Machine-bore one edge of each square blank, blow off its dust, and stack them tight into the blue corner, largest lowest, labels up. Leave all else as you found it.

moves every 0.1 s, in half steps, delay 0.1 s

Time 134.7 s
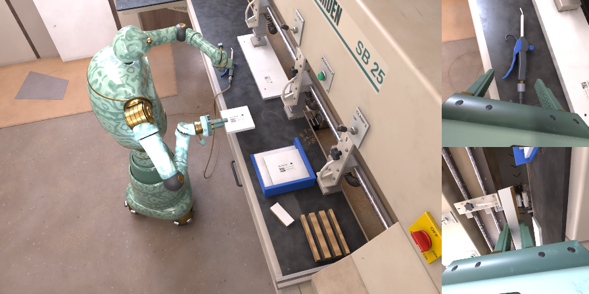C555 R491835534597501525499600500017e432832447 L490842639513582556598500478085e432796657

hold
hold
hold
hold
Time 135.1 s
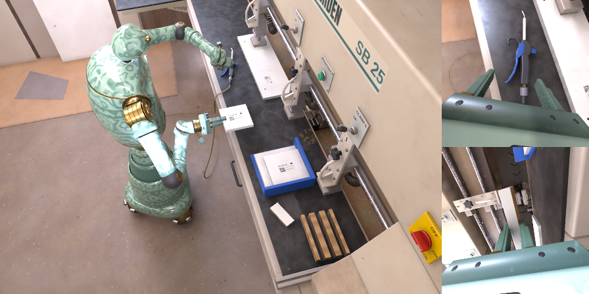C555 R490836535597501525499600500017e430832450 L489842640512582556598500478085e430796660

R498496501501500497500
hold
hold
R503540498
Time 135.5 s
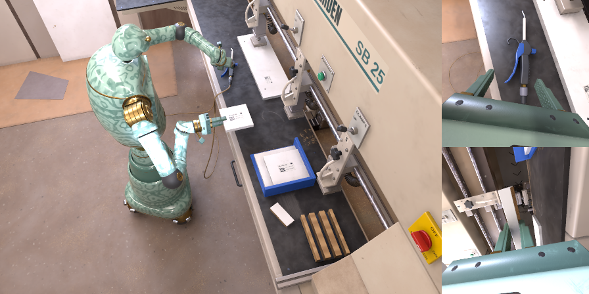C555 R490835535597500525500600501017e430832450 L489842640512582556598500478085e430796660

R507582500
R509604499
R509600499e493518519
R505578497
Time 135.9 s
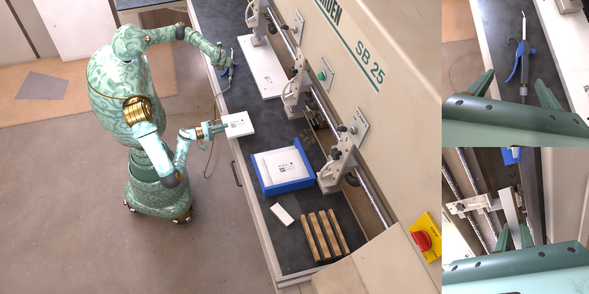C555 R492854535597499525500600501017e428836452 L489842640512582556598500478085e430796660

R502552499
R497526499
R498508501498502501515
hold
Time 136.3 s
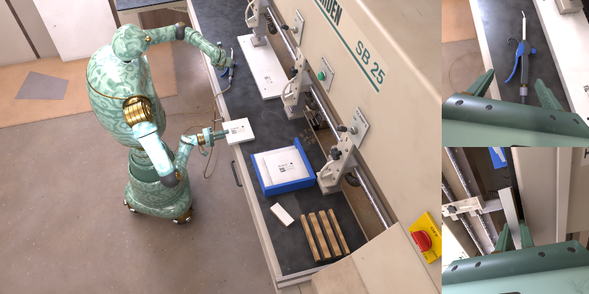C555 R493862535597500524500600500032e427838454 L489842640512582556598500478085e430796660

hold
hold
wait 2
R466498491
R436496484497498499506
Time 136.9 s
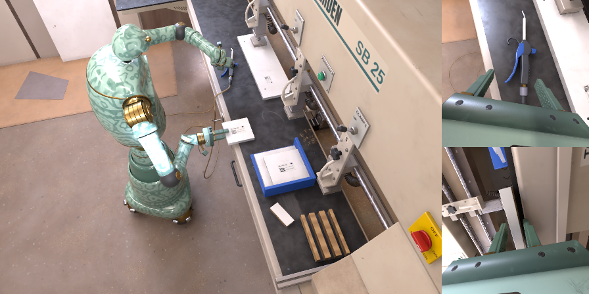C555 R492862535597500524500600500032e426838454 L489842640512582556598500478085e430796660

R442496487475496497500
R471494495449494494506e510482482
R491496501434492492500e526478486
R496496500428492491507e528478487
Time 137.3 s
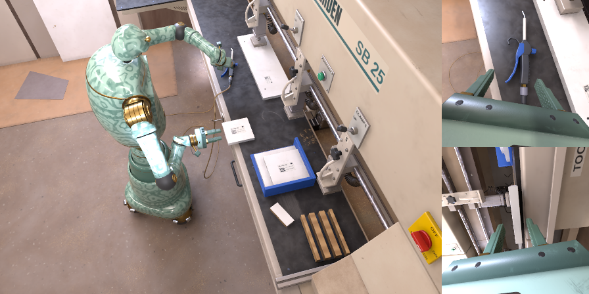C555 R483861533597503526502598483044e424836450 L489842640513582556598500478085e430796660

R494496499428490491500
R494494499426490492507
R497494499426490492500
R497494499428492491507
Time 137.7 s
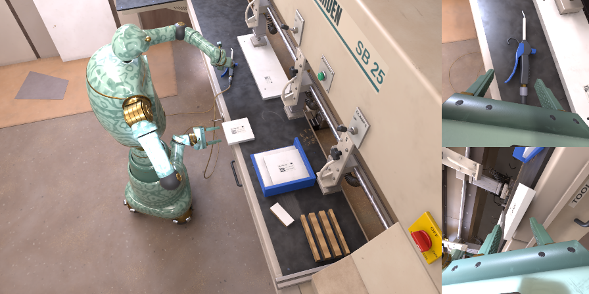C555 R482860533595512529510576436058e429831448 L489842640512582556598500478085e430796660

R496494498428492491500e524488501
R494494499426490492506
R496494498426490492500
R496494498433492490500
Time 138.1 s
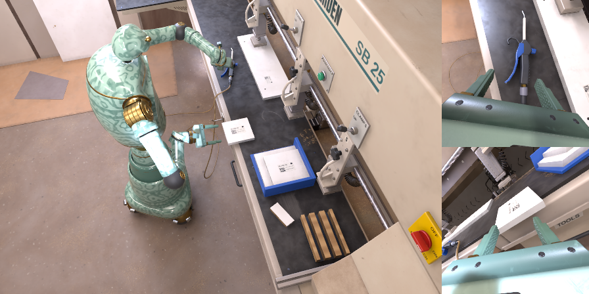C555 R481859533594521527519532407071e434829448 L489842640512582556598500478085e430796660

R497496499456494494500
hold
hold
hold
